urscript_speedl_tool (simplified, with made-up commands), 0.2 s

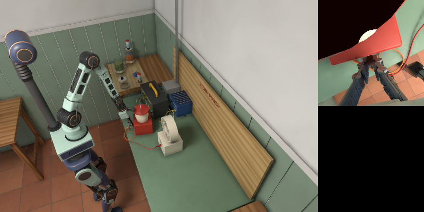R -285 1285 1162, 22 98 2, 10 0 -100, 13. Base. Camera 2149, -4 69 73, 100 5 0

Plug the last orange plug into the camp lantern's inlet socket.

speedl(in_tool([0.021, -0.005, 0.000, -0.12, -0.25, -0.01]), a=5)
rq_move(255)
set_base([0.000, 0.000, 0.00])
